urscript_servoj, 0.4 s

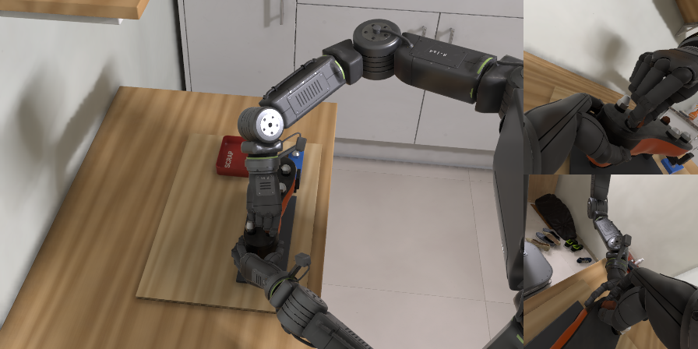R joints 88 34 -99 84 122 -60 -64, 516 -64 152, 1 -1 -100, -23 97 -1, 5, tips 14 26 103, 13 51 105, 6 37 53, -8 34 48, -18 34 43. L joints 18 14 -34 93 62 -29 40, 533 -59 107, -1 -97 -26, -100 1 0, 59, tips 14 -5 105, 17 -78 106, 3 -77 106, -10 -75 102, -23 -73 92. Torso joints 717. Base. Camera 408 817 1118, 10 -72 -68, -99 -14 0
servoj([1.5338, 0.5873, -1.7228, 1.4662, 2.1277, -1.0447, -1.1254]) # right
rq_move(238) # right
set_thumb([0.014, 0.026, 0.103]) # right
set_index([0.013, 0.051, 0.105]) # right
set_middle([0.006, 0.037, 0.053]) # right
set_ring([-0.008, 0.034, 0.048]) # right
set_little([-0.018, 0.034, 0.043]) # right
servoj([0.3174, 0.2424, -0.5852, 1.6171, 1.0900, -0.5066, 0.6946]) # left
rq_move(67) # left
set_thumb([0.014, -0.005, 0.105]) # left
set_index([0.017, -0.078, 0.106]) # left
set_middle([0.003, -0.077, 0.106]) # left
set_ring([-0.010, -0.075, 0.102]) # left
set_little([-0.023, -0.073, 0.092]) # left
set_torso([0.717])
set_base([0.000, 0.000, 0.0000])

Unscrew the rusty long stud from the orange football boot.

servoj([1.5743, 0.6344, -1.7785, 1.5648, 2.0643, -0.8930, -0.8866]) # right
rq_move(227) # right
set_thumb([0.014, 0.023, 0.104]) # right
set_index([0.013, 0.054, 0.105]) # right
set_ring([-0.008, 0.034, 0.047]) # right
servoj([0.3115, 0.2405, -0.5799, 1.6302, 1.0691, -0.5097, 0.7093]) # left
rq_move(115) # left
set_thumb([0.013, -0.035, 0.100]) # left
set_index([0.018, -0.061, 0.106]) # left
set_middle([0.004, -0.066, 0.105]) # left
set_ring([-0.010, -0.070, 0.102]) # left
set_little([-0.024, -0.074, 0.092]) # left
set_torso([0.714])
set_base([0.000, 0.000, 0.0001])
